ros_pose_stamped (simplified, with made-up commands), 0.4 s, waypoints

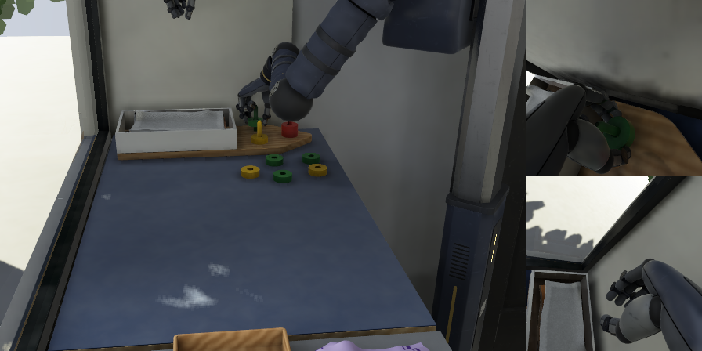R 623 195 1293, 0 0 -100, 99 13 0, 20, tips 15 29 124, 21 64 125, 4 65 125, -13 65 121, -28 66 109. L 510 25 989, -1 0 -100, -100 1 1, 40, tips 15 -20 125, 24 -74 126, 6 -74 126, -10 -41 66, -21 -39 59. Base. Camera -416 1414 1544, 50 -77 -40, -84 -55 1
right_pose: {position: {x: 0.6229, y: 0.1954, z: 1.2932}, orientation: {x: 0.661, y: 0.750, z: 0.001, w: 0.002}}
right_gripper: {position: 0.0201}
right_thumb: {thumb_x: 0.0149, thumb_y: 0.0293, thumb_z: 0.1244}
right_index: {index_x: 0.0209, index_y: 0.0640, index_z: 0.1251}
right_middle: {middle_x: 0.0039, middle_y: 0.0647, middle_z: 0.1250}
right_ring: {ring_x: -0.0129, ring_y: 0.0646, ring_z: 0.1214}
right_little: {little_x: -0.0275, little_y: 0.0664, little_z: 0.1089}
left_pose: {position: {x: 0.5099, y: 0.0254, z: 0.9891}, orientation: {x: 0.703, y: -0.711, z: -0.003, w: 0.002}}
left_gripper: {position: 0.0397}
left_thumb: {thumb_x: 0.0151, thumb_y: -0.0196, thumb_z: 0.1245}
left_index: {index_x: 0.0237, index_y: -0.0744, index_z: 0.1257}
left_middle: {middle_x: 0.0065, middle_y: -0.0743, middle_z: 0.1255}
left_ring: {ring_x: -0.0099, ring_y: -0.0406, ring_z: 0.0663}
left_little: {little_x: -0.0213, little_y: -0.0394, little_z: 0.0592}
base: {forward: 0.0000, left: 0.0000, turn_left: 0.000}

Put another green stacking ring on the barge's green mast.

right_gripper: {position: 0.0199}
right_thumb: {thumb_x: 0.0150, thumb_y: 0.0290, thumb_z: 0.1244}
right_index: {index_x: 0.0210, index_y: 0.0643, index_z: 0.1249}
right_middle: {middle_x: 0.0039, middle_y: 0.0646, middle_z: 0.1251}
right_ring: {ring_x: -0.0130, ring_y: 0.0647, ring_z: 0.1214}
right_little: {little_x: -0.0275, little_y: 0.0665, little_z: 0.1089}
left_pose: {position: {x: 0.5099, y: 0.0255, z: 0.9893}, orientation: {x: 0.703, y: -0.711, z: -0.003, w: 0.002}}
left_gripper: {position: 0.0584}
left_thumb: {thumb_x: 0.0151, thumb_y: -0.0106, thumb_z: 0.1245}
left_index: {index_x: 0.0237, index_y: -0.0841, index_z: 0.1248}
left_middle: {middle_x: 0.0065, middle_y: -0.0834, middle_z: 0.1253}
left_ring: {ring_x: -0.0099, ring_y: -0.0407, ring_z: 0.0665}
left_little: {little_x: -0.0210, little_y: -0.0394, little_z: 0.0592}
